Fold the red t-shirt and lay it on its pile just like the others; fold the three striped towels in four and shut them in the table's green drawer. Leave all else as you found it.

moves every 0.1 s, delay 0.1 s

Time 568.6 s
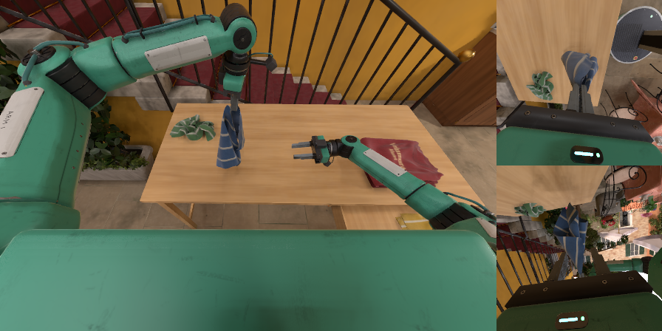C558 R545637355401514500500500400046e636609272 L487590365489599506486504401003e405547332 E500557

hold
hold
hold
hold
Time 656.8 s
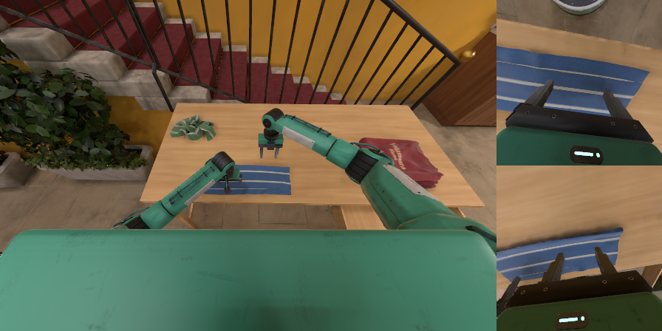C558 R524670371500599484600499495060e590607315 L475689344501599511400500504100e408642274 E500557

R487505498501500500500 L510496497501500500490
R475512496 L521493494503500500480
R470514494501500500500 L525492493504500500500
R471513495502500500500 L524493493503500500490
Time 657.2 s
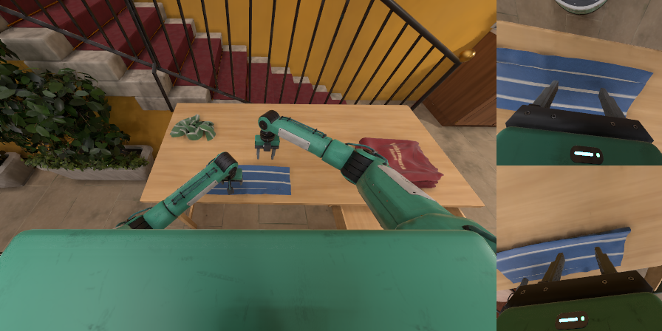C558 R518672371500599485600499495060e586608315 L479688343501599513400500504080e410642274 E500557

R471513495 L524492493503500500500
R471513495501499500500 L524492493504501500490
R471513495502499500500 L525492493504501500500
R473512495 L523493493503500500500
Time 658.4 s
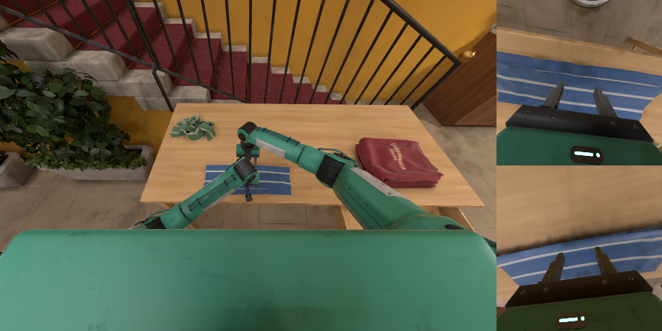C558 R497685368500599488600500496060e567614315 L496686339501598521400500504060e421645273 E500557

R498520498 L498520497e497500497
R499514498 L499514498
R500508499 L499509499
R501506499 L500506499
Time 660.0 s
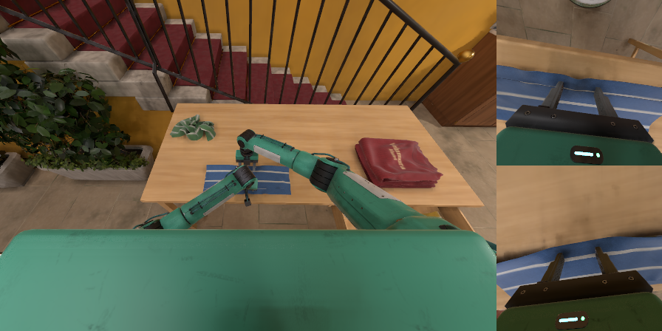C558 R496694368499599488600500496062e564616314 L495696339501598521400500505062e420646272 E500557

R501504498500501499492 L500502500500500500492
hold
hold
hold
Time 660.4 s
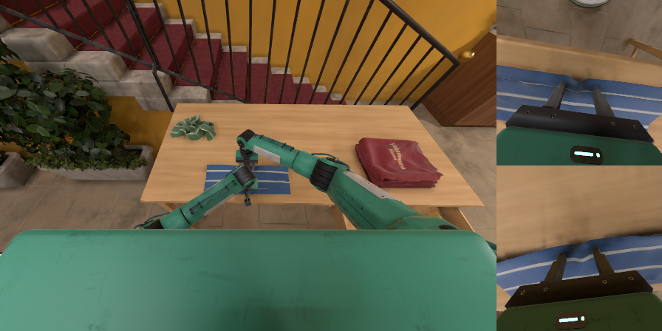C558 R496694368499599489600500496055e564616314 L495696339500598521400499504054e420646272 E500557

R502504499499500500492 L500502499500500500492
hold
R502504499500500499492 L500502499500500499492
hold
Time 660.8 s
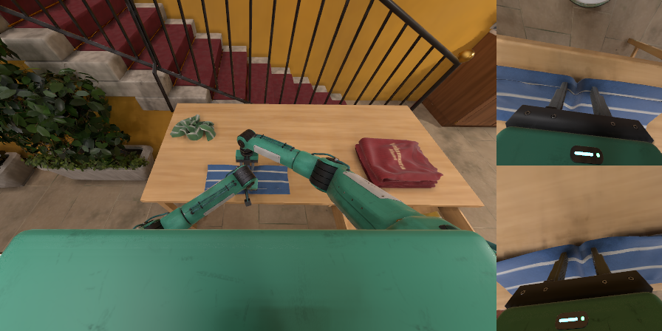C558 R496694368499599488600500496039e564616314 L495696339501598521400500504038e420646272 E500557

L500502499500500500500
R501504498500500500492 L500502499500500500493
hold
R502504498499500499492 L500502499500500500492
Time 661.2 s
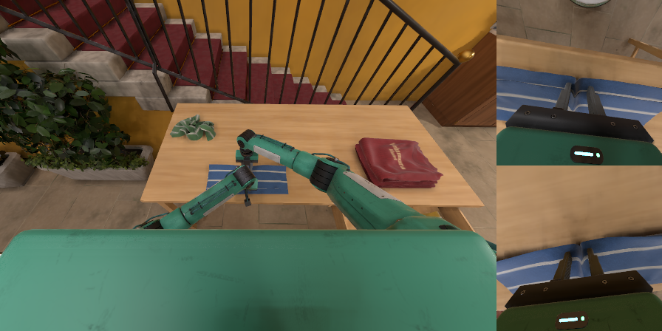C558 R496694368499599489600500496031e564616314 L495696339501598521400500504031e420646272 E500557

hold
hold
R502504498500500500492 L500502499500500500492
hold
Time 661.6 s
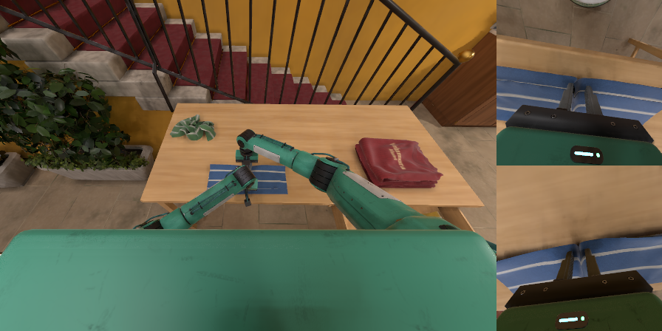C558 R496694368499599488600500496016e564616314 L495696338501598521400500504016e420646272 E500557

R502504498500500500492 L501502499500500500493
hold
hold
hold
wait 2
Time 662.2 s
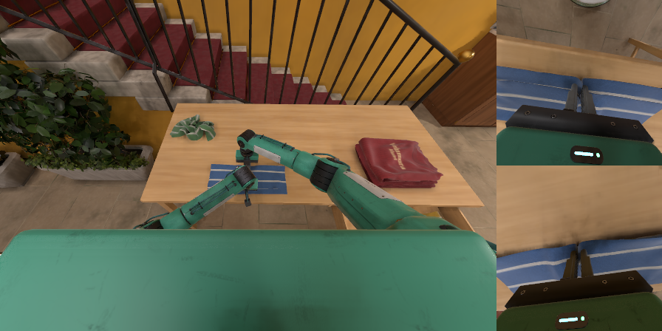C558 R496694368499599489600500496008e564616314 L495696338501598521400500504009e420646272 E500557

R500499499500500500500 L500500500
hold
R500500500
hold
hold
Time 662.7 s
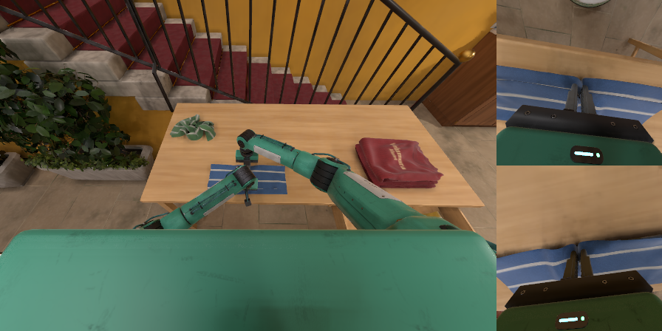C558 R496694368499599489600500496007e564616314 L495696338501598521400500504008e420646272 E500557

R500500499500500500495 L500500499500500500495
hold
hold
R501500499
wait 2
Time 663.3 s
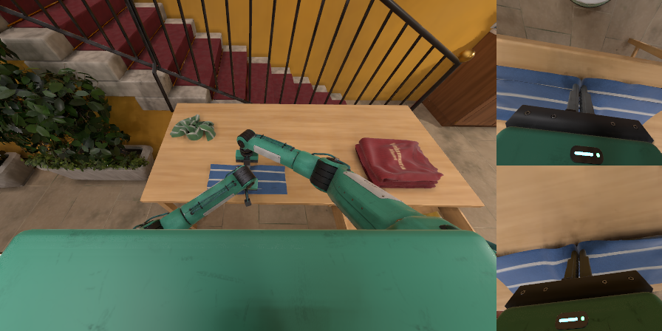C558 R496694368499599489600500496004e564616314 L495696338501598521400500504004e420646271 E500557

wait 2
R501496499 L500495499
R501492498 L500490499
R500490498499501500500 L500487499
R500489499 L500487499
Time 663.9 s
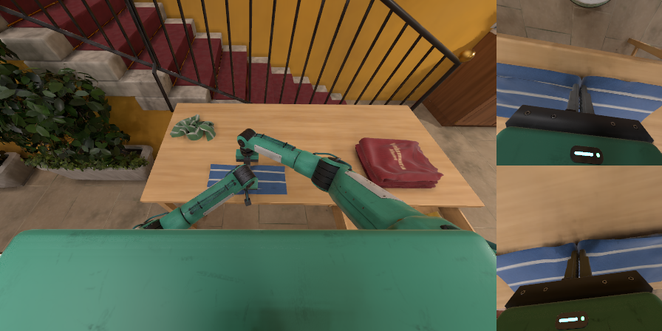C558 R497692368499599489600500496004e565616314 L495693338501598521400500504004e420646271 E500557

R499486499 L500484499
R499482499 L500482499
R500480499 L500481499
R501480499 L500481499
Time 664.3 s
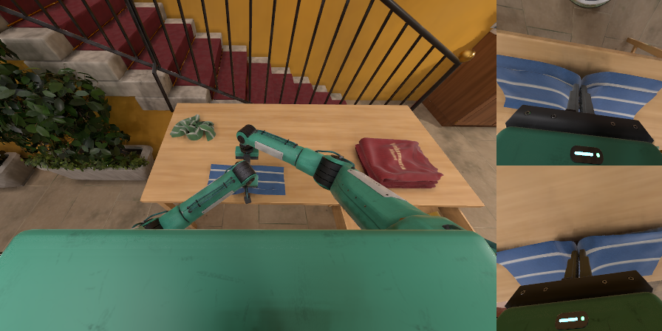C558 R496684368499599488600500495004e568613315 L495685338501598521400500504004e420645273 E500557

R501481499 L500480499
R500482499 L500482499
R499488499 L500489499
hold
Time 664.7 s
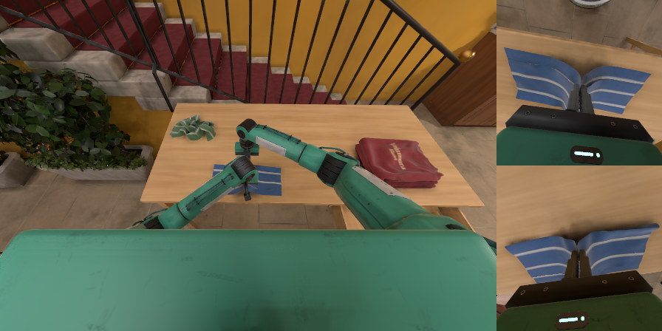C558 R497678368499599488600500495004e570612316 L495678338501598521400500504004e420645274 E500557

R500499499
L501499499
hold
hold
hold
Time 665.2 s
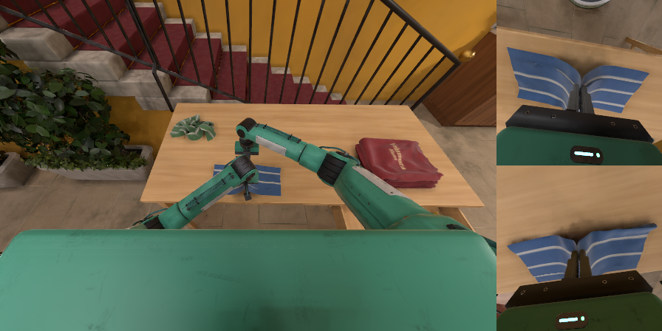C558 R497677368499599488600500495004e570612316 L495678338500598521400500504004e420644275 E500557

R500487499 L500487499
R500475499 L500475499
R500470499 L500471499
R501472499 L500472499e502495512
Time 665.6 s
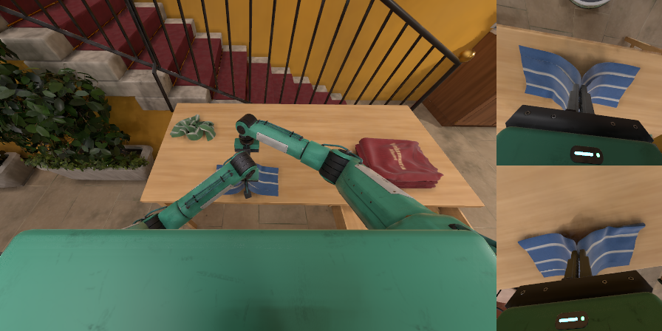C558 R497669367499599488600500495004e572609318 L495670338501598521400500504004e421644277 E500557

R500471499 L500471499
R499470499 L500471499
R500471499 L500471498
R500471499 L499471499
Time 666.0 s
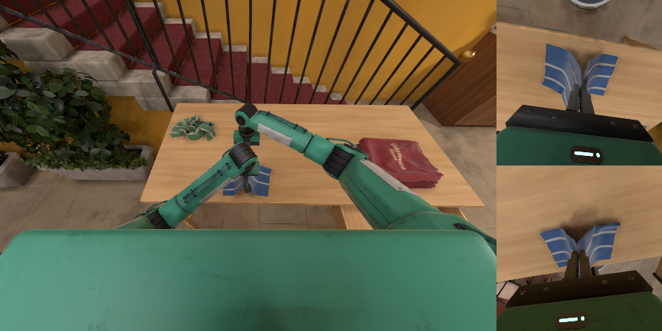C558 R497657367499599488600500495004e573605320 L495657338501598521400500504004e423642282 E500557

R500471499 L500471499
R500471500 L501471499e496485524
R500470500 L501471499e481472540
R500472499 L499472499e477466543
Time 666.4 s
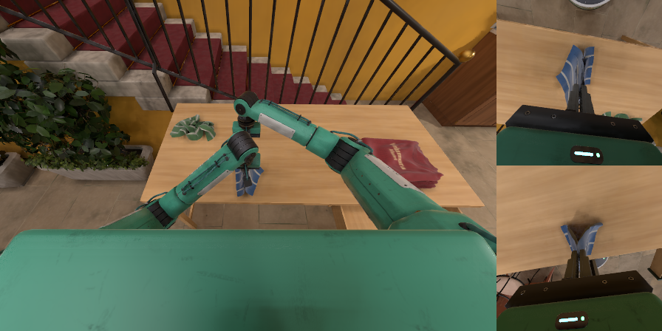C558 R497644368499599488600500496004e574601323 L495645338500598521400500504004e421635293 E500557

R500475499 L498476498e482469535
R500477499e502483508 L499478498e487474527
R500479499e504478510 L500479498e491476523
R501480499500501500500e503481508 L500481498500501500500e492476520
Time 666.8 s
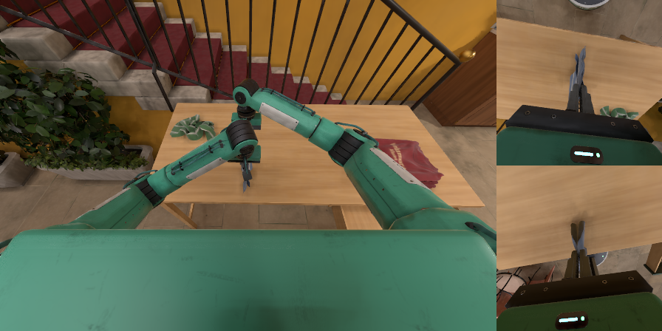C558 R497635367500599488600500496004e575596325 L495636338501598521400500504004e416625303 E500557

R503487497500505500500e506487504 L498487498500506500500e487477517
R505493496500510500500e510489503 L495493497500510500500e481478513
R506496495500513500500e511494500 L494496497500512500500e478478511
R506496494500513500500 L494496497499513500500e478476510
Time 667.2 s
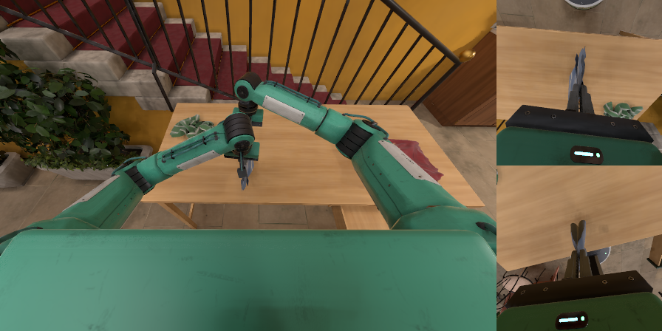C558 R498630366499599488599500485004e579589327 L494631337503598521401500514004e410615310 E500557

R506496494500512500500 L494496497499513500500e479476509
R506496495500512500500 L494497497500512499500e480475508
R506497495500513500500 L494497497500512499500e480475507
R507497494500513500500 L494496497500513500500e482477506
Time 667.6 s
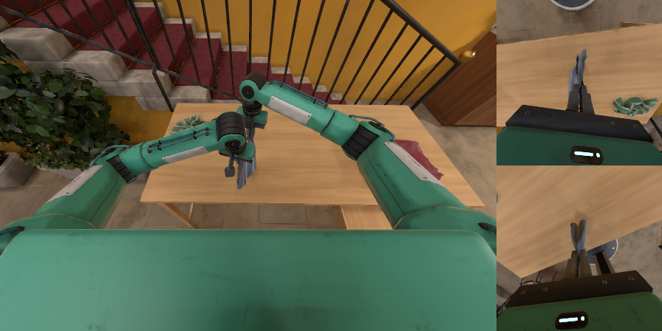C558 R501629364496599489594500465004e584590325 L491630337507598520406500535004e399602315 E500557

R507498494500512500500 L494497498500513500500e486484502
R506498493500512500500 L495499499499513500500e489491499
R505499493500513500500 L495500499499512500500
R505500492500513500500 L495499499500512500500
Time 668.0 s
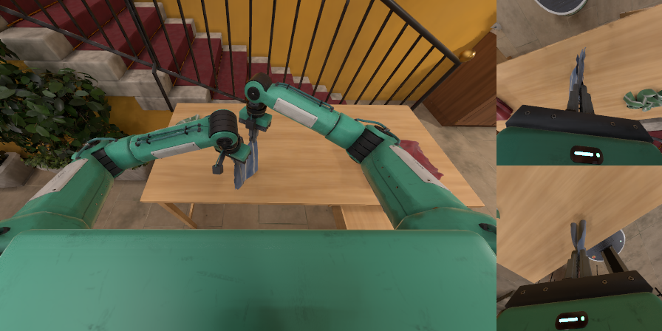C558 R503628362494599490586500450004e587592324 L489629337511598518414500550004e394597316 E500557

R505499492500513500500 L495499500501513500500
R505499493500512500500 L495499500500513500500
R506499492500512500500 L495499500500512500500
R506499492500513500500 L495499500500512500500
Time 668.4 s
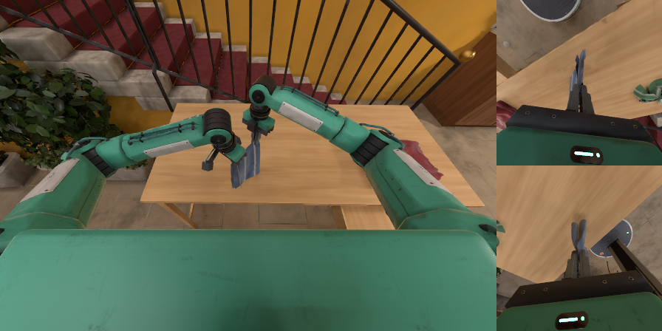C558 R506629359491599491574501432004e591595321 L486629337514598516426500567004e389595314 E500557

R505499492499513500500 L496499500500513500500
R504499491499512499500 L497499501500513500500
R504499491500512499500e508497498 L497499501500512500500
R503500491500513500500e511491500 L497499501500512500500
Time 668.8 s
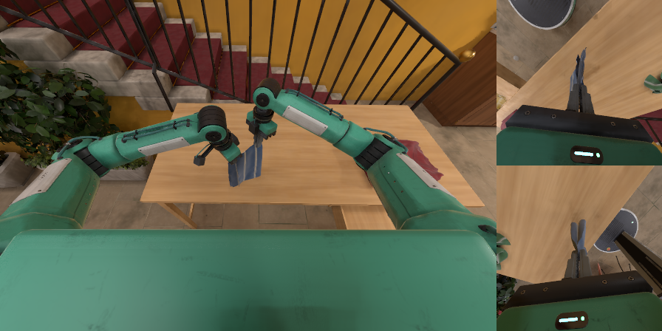C558 R508629355490599493559500420004e595596319 L484629338517598512440500580004e386593313 E500557

R503499491500513500500 L497499501501513500500
R504499491500512500500 L497499501500513500500
R504499490500512500500 L496499502500512500500
R504499490500513500500 L497499502500512500500
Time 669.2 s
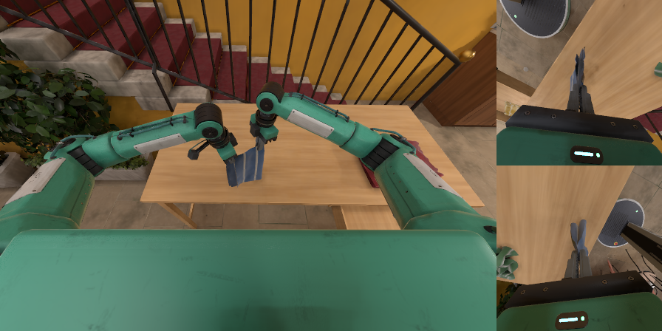C558 R509629352489599495543500410004e598596318 L483629339519598509457500590004e384591312 E500557

R503499490500513500500 L498499502500512500500e499501499
R502499490500512500500 L499499502500513500500
R501499490500512500500 L499499502500513500500
R501499490500512500500 L499499502501512500500
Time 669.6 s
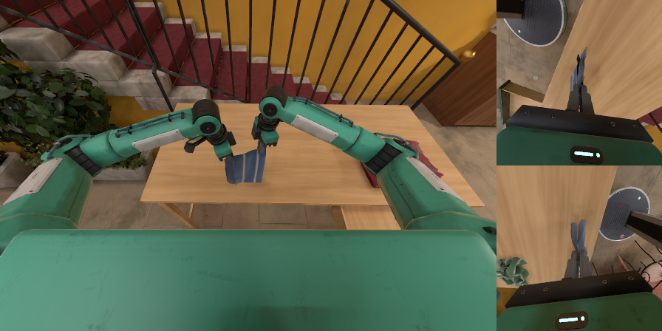C558 R510628348488599497525500403004e600598316 L482629341520598505475500597004e383591312 E500557

R501499490500512500500 L499499502501512500500
R501499489500513499500 L499499502500513500500
R502500490500513499500 L499499502500513500500
R502500491500512500500 L499499502500511500500
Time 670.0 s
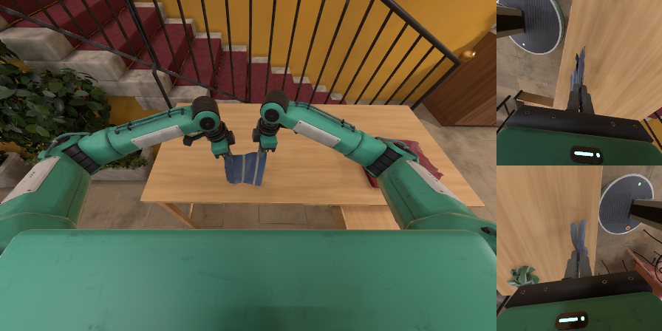C558 R510628344488599499509500400004e601599315 L481629342521598502491500600004e383590313 E500557

R501499494500507500500 L499499501500507500500
R500499497500502500500
hold
hold
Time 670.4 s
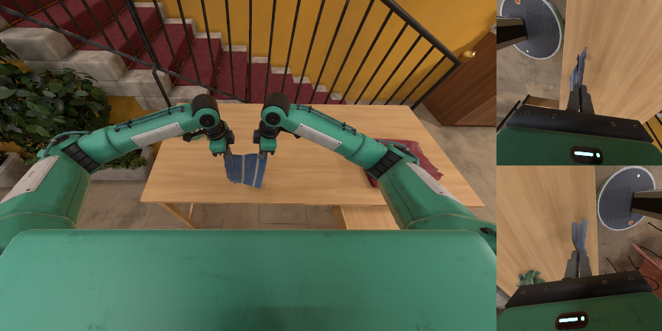C558 R511629343488599500500500400004e602601313 L481629342521598500500500600004e383589313 E500557

hold
hold
hold
hold
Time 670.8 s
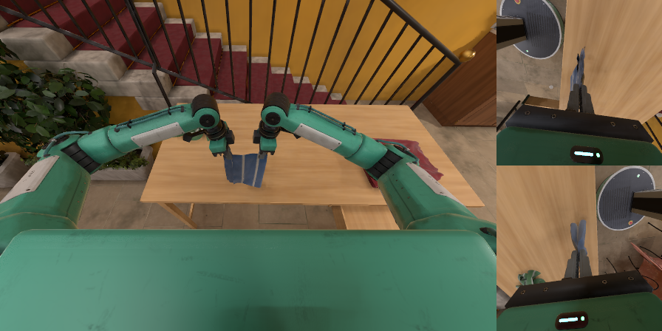C558 R511629343488599500500500400004e602601313 L481629342521598500500500600004e383589313 E500557

hold
hold
hold
hold
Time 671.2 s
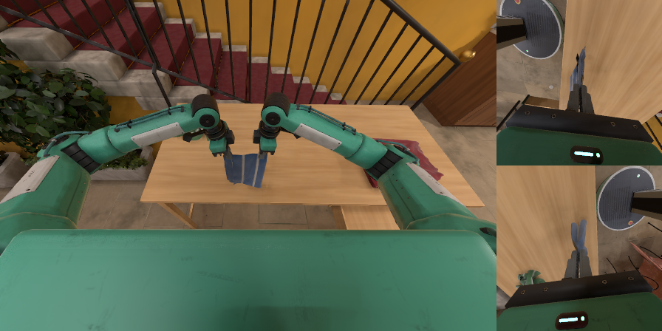C558 R511629343488599500500500400004e602601313 L481629342521598500500500600004e383589313 E500557

hold
hold
hold
hold
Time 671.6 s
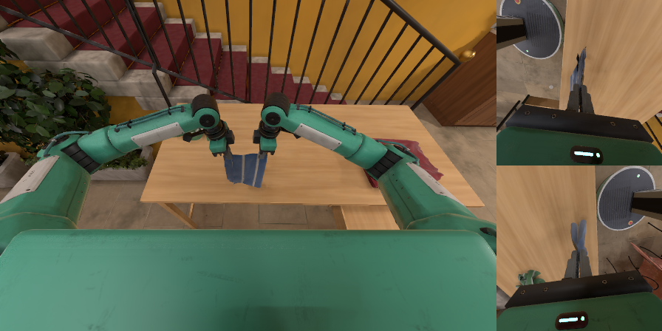C558 R511629343488599500500500400004e602601313 L481629342521598500500500600004e383589313 E500557

hold
B499499500
B498494500
B496488500
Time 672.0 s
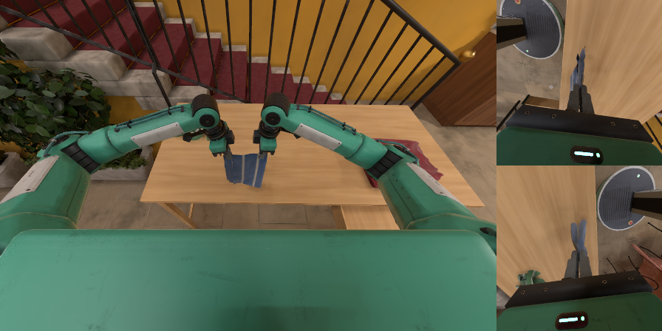C558 R511629343488599500500500400004e602601313 L481629342521598500500500600004e383589313 E500557

B493482500
L504499498 B490475500
B488469500
B485464500
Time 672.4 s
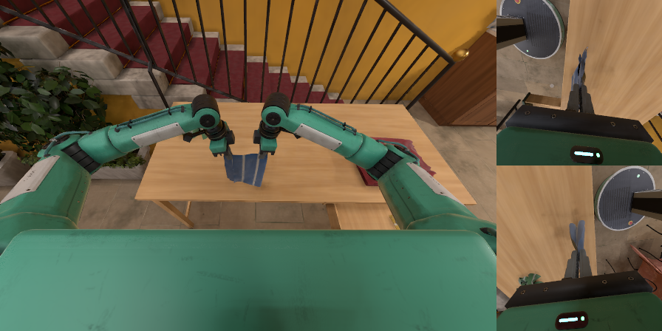C558 R511629342488599500500500400004e601601314 L482629342521598500500500600004e382589313 E500557

B483459499
B482454500
B481450500
B478445500
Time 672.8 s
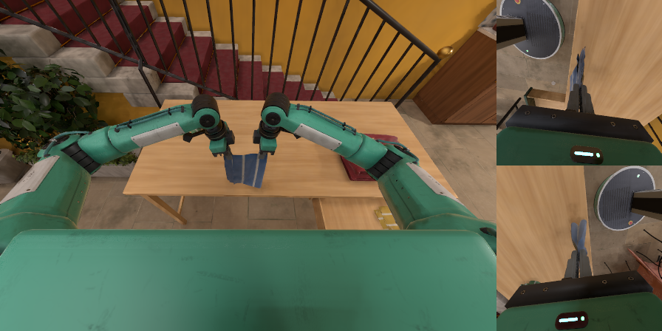C558 R511629343488599500500500400004e600601314 L481629342521598500500500600004e381589314 E500557

B477441499
B476439499
B475437500
B474435500
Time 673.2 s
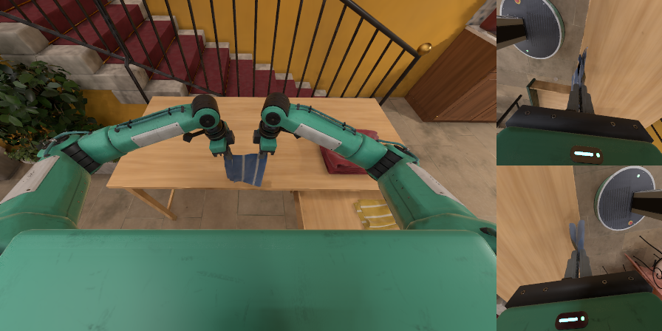C558 R511629343488599500500500400004e598601315 L481629342521598500500500600004e379589314 E500557

B474434499
B473433499
B473434500
B474434500
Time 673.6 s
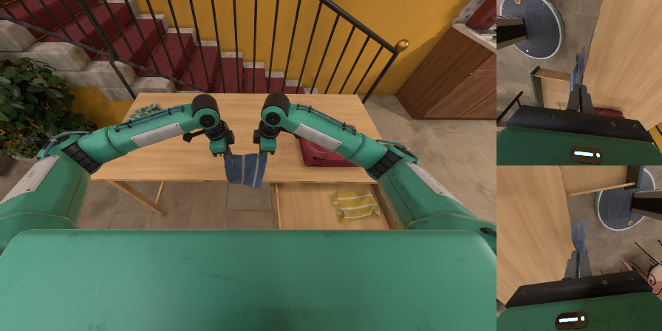C558 R511629343488599500500500400004e598601315 L481629342521598500500500600004e379589314 E500557

B475435500
B475437500
B476440499
B477443499
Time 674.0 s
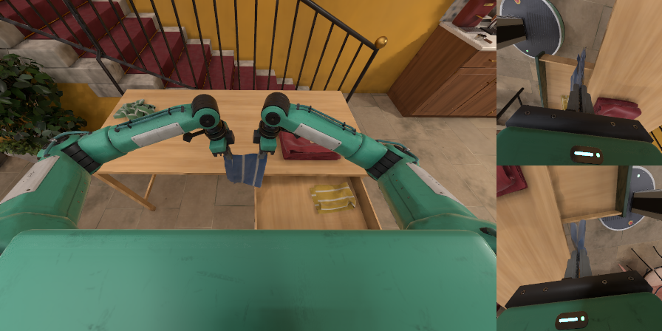C558 R511629343488599500500500400004e598601315 L481629342521598500500500600004e379589314 E500557

B479447500
B481450500
B483455500
B484460500
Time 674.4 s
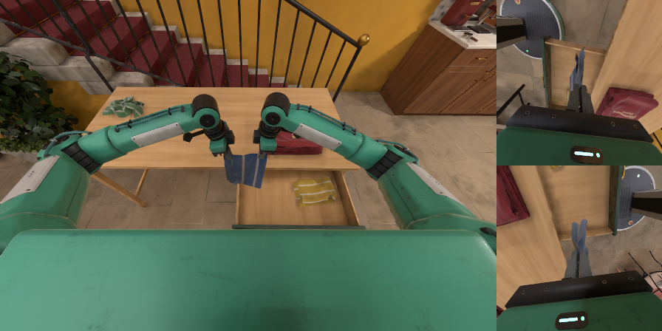C558 R511629343488599500500500400004e599601315 L481629343521598500500500600004e380589314 E500557

B486466500
B489472500
B491477499
B493483499
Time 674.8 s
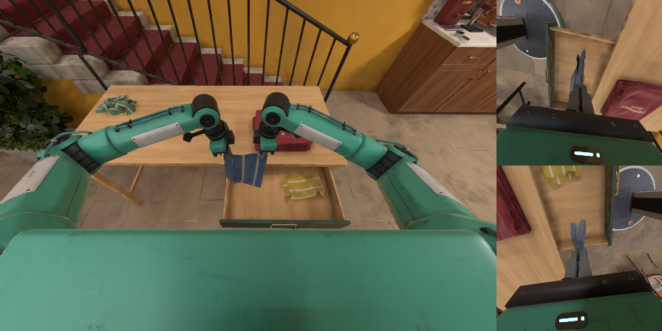C558 R511629343488599500500500400004e601601314 L481629343521598500500500600004e382589313 E500557

B496490500
hold
hold
hold
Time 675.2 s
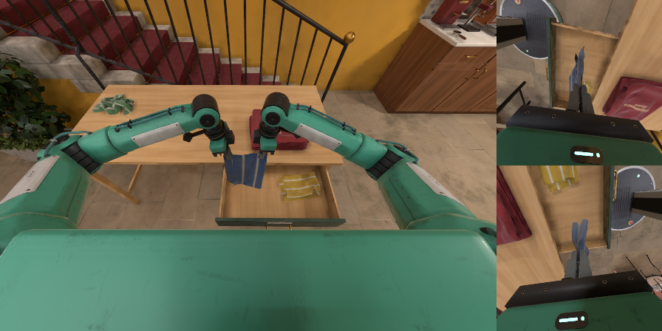C558 R510629343487599500500500400004e601601314 L481629343521598500500500600004e382589313 E500557

hold
hold
hold
hold
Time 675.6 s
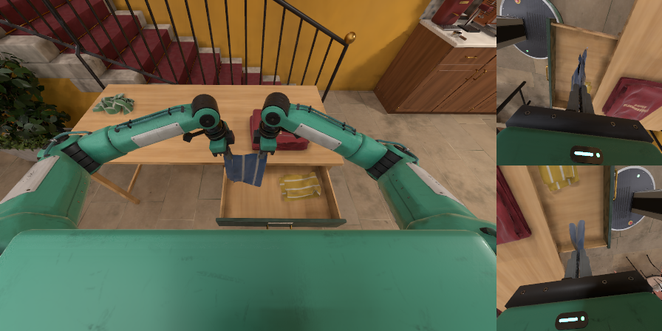C558 R511629343488599500500500400004e602601314 L481629342521598500500500600004e383589313 E500557

hold
hold
hold
hold
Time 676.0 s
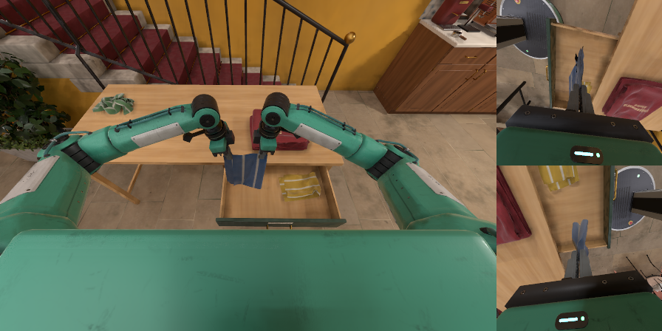C558 R511629343488599500500500400004e602601313 L481629342521598500500500600004e383589313 E500557

hold
hold
hold
hold
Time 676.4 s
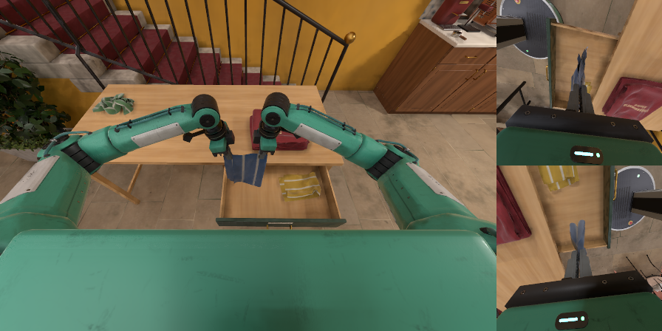C558 R511629343488599500500500400004e602601313 L481629342521598500500500600004e383589313 E500557

hold
hold
hold
hold
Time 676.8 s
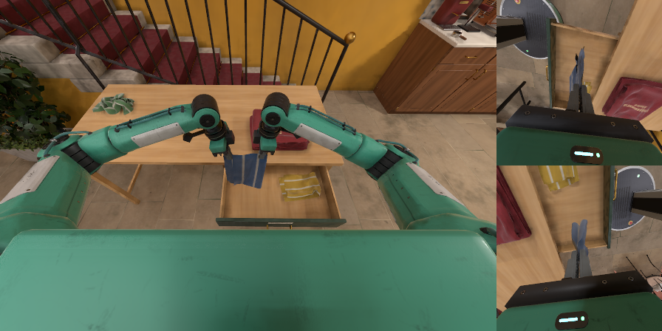C558 R511629343488599500500500400004e602601313 L481629342521598500500500600004e383589313 E500557

hold
hold
hold
hold
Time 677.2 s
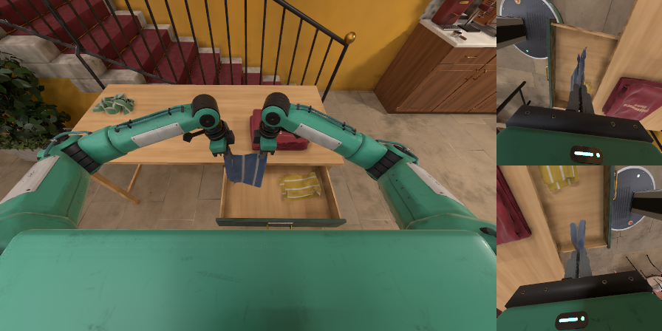C558 R511629343488599500500500400004e602601313 L481629342521598500500500600004e383589313 E500557

hold
hold
hold
R511505507501500500500 L510505508501500500500
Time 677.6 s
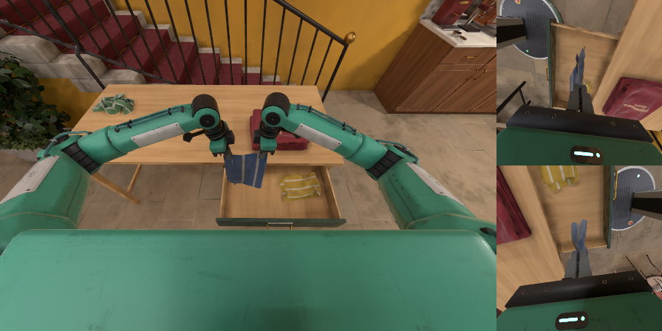C558 R511629343488599500500500400004e602601313 L481629342521598500500500600004e383589313 E500557

R521511516503501500500 L521511516502500500500
R526513520503501500500 L526513520503501500500
R526512519503500500500 L526512520504501500500
R524512518503501500500 L524512519504500500500
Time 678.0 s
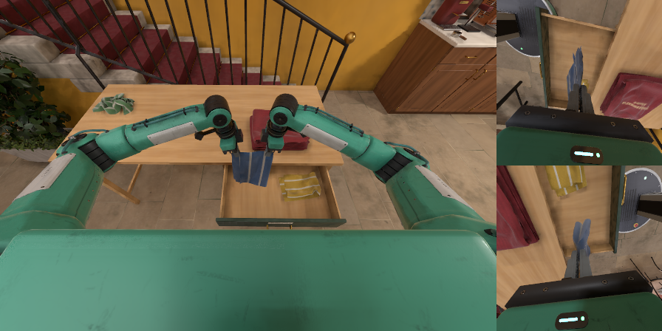C558 R519633350488599503500503400004e607600310 L489634350521598503500497600004e390591316 E500557

R523512518503501500500 L523512519503500500500
R523513518503500500500 L523512519503500500500
R524513519503500500500 L524512519503500500500
R524512519504501500500 L524513519504500500500
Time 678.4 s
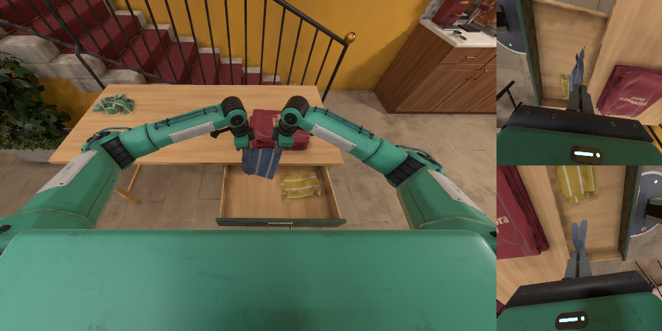C558 R529639358488599507500507400004e614600306 L500640359521598507500493600004e401594321 E500557

R522512518504501500500 L522513519504501500500
R513515515503501500500 L513515516503501499500
R504518512503500500500 L503518513503500499500
R499520511504500500500 L498519511504500499500
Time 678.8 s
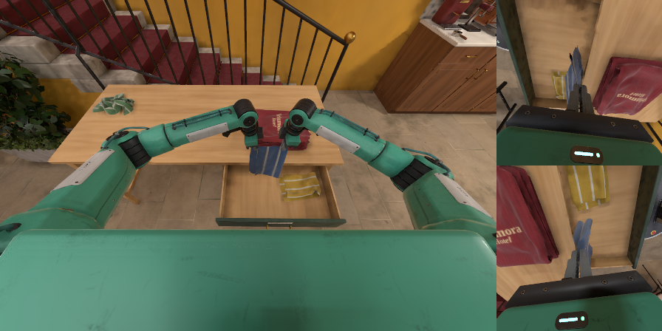C558 R537647367488599512499512401004e617601303 L507648367521597511501488599004e411597323 E500557

R498520511504500500500 L497519511504500500500
R499520510504500500500 L499519511503500500500
R500519509503501499500 L500519510503500500500
R500517506502501500500 L500517506
